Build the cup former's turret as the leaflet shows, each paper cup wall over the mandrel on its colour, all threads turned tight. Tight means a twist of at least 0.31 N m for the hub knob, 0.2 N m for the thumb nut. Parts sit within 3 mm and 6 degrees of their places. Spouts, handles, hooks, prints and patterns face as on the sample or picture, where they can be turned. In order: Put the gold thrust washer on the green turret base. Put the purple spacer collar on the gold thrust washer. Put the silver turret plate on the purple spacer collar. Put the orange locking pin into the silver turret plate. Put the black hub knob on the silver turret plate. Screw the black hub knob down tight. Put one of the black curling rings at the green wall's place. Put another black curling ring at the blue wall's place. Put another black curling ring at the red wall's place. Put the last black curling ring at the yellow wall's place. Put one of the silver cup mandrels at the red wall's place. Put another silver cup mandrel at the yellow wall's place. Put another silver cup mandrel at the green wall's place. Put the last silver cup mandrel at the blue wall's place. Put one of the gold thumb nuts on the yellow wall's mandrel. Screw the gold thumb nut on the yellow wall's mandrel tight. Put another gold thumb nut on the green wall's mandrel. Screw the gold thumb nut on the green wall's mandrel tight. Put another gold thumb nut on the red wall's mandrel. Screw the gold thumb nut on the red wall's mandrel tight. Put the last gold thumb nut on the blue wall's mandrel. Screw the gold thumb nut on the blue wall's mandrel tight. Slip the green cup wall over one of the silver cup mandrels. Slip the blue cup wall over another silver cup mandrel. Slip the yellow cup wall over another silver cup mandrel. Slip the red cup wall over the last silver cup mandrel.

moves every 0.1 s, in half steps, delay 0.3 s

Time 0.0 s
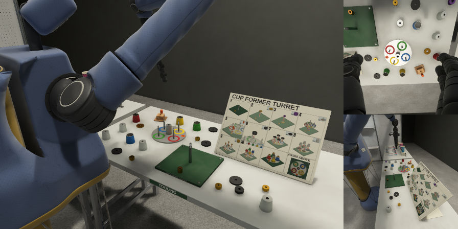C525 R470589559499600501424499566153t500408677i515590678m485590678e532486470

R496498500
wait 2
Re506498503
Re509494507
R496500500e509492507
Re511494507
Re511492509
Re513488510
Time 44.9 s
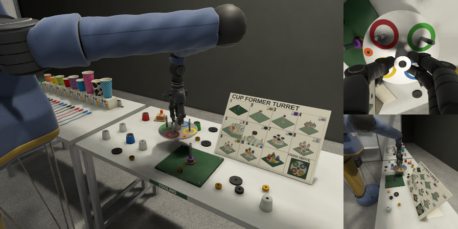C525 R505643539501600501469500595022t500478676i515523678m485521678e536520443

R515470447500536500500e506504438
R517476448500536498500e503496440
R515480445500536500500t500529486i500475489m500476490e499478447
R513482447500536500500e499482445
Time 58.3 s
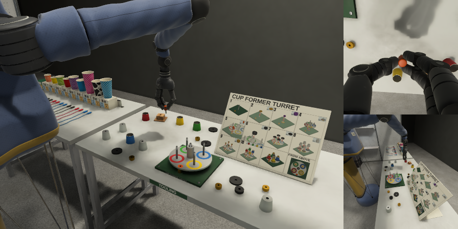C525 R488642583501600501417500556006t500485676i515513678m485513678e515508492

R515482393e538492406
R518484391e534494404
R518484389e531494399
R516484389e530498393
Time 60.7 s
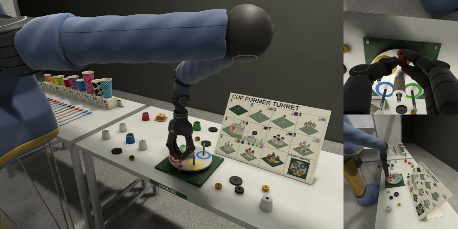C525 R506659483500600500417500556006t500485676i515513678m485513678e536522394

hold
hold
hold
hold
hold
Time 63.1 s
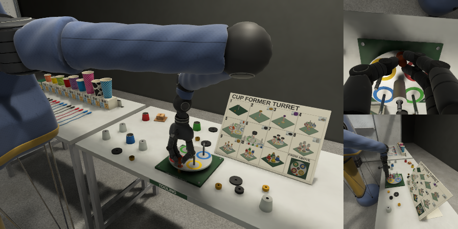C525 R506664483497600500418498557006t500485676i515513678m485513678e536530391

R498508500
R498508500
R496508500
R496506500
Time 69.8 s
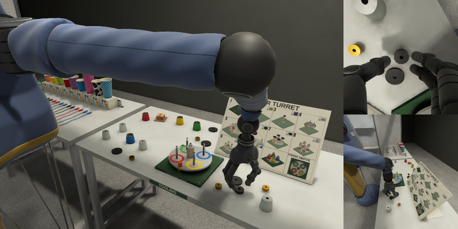C525 R566675452500600500402500482042t500467677i515531678m485531679e529533367

hold
R496498500
hold
hold
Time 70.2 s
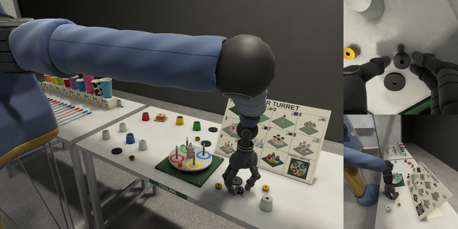C525 R566679452500600500402500482042t500467677i515531678m485531679e529534368

Rt500505500i500496500m500495500
Ri500495500m500494500
Rt500506500i500495500m500494500
Rt500505500i500495500m500494500
Rt500505500i500495500m500494500
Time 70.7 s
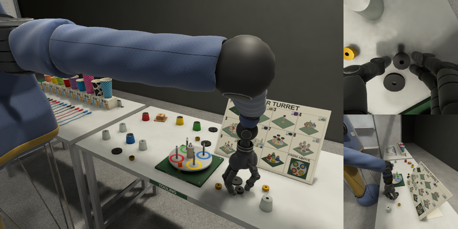C525 R566680452500600500402500482037t500470677i515530678m485529679e529534368

Rt500500499i500495500m500499499
Rt500504498i500498499m500496498
Rt500509497i500496498m500494497
R498494500t500511497i500496498m500493498
R494486503500498500500i500495498
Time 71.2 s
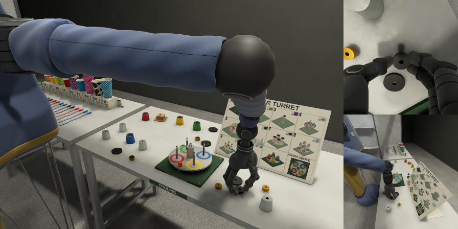C525 R566680452500600500402500482030t500472677i515524679m485524679e529534368

R489476509500496500500i500494498
R477462519500490500500m500492498
R464452534500482500500
R447444552500476500500
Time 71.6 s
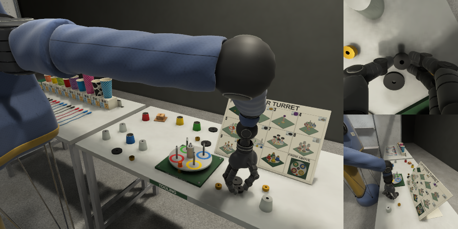C525 R566678452500600500402500481028t500475676i515525678m485524678e529534368

R436442562498470500500
R433442566498468500500t500510497i500493498m500491497
R431444570500466502500
R431444570500466502500
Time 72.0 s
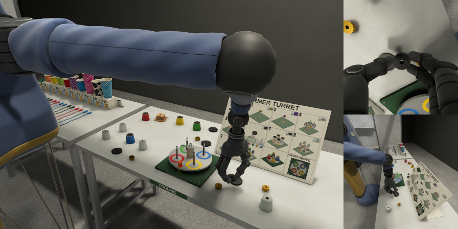C525 R557668461501600500405501468028t500475676i515525678m485524678e529533368

R429446570500466502500
R429446570500466500500
R429450572500464500500
R428456574500464502500
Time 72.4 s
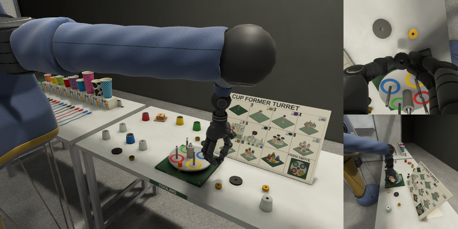C525 R543657476501600500416501445027t500475676i515525678m485524678e532530376

R429466572498466502500e516470579
R436478562498470500500e513472574
R447486552500474500500e509484560
R462496531500482502500
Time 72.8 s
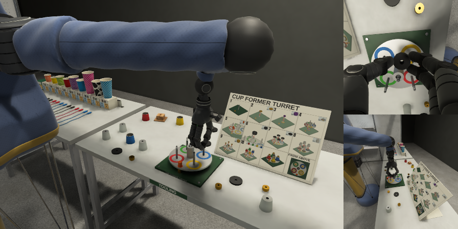C525 R528648491500600500434500425027t500475676i515525678m485524678e535528388

R478500517502490502500
R491502507
hold
hold
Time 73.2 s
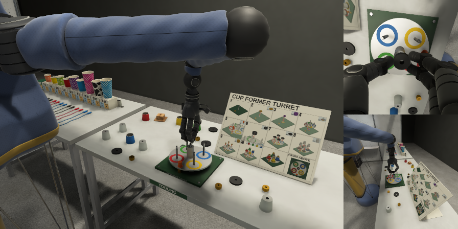C525 R519646501500600499447500415027t500475676i515525678m485524678e537523402

R496496500
hold
hold
hold
hold
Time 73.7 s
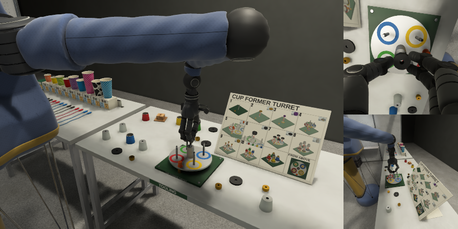C525 R518646501500600500447500415027t500475676i515525678m485524678e538523403

hold
R496498498
hold
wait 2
R498498502498500498500
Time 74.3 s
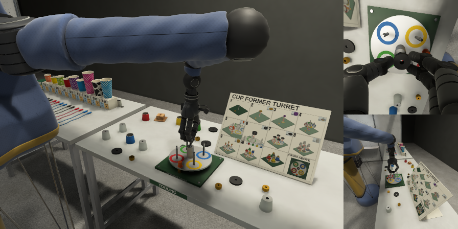C525 R518646501500600500447500415027t500475676i515525678m485524678e538524403

R498502504
R497506506498500498500
R498508504
R498506502
R496506500
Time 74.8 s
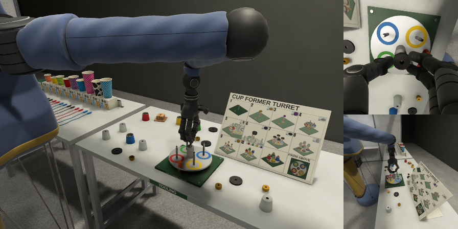C525 R518647502501600499447500415027t500475676i515525678m485524678e538524404

R496506500
R496506500
R498506500
R498506500
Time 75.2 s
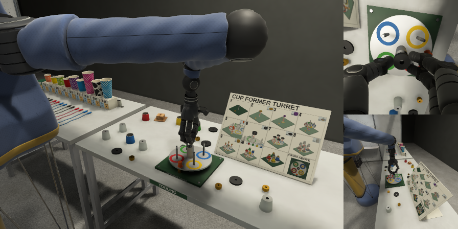C525 R518649502501600499447500415027t500475676i515525678m485524678e538524406

R496508500
R496508500
R496508500
R498506500
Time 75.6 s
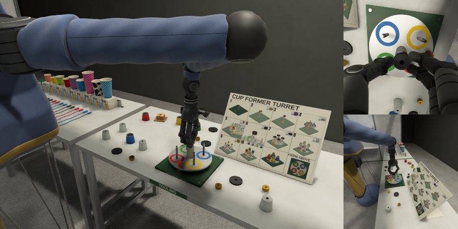C525 R518651502501600499447500415027t500475676i515525678m485524678e538525406

R498504500
R496496500
hold
R498498500
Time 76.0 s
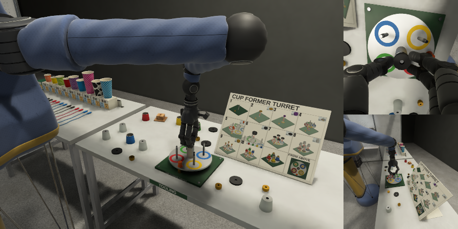C525 R518653502501600499447500415027t500475676i515525678m485524678e538526406

hold
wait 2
R498498500500504500500t500511497i500492498
R498498500500512500500t500511496
R498496500500544498500i500491497
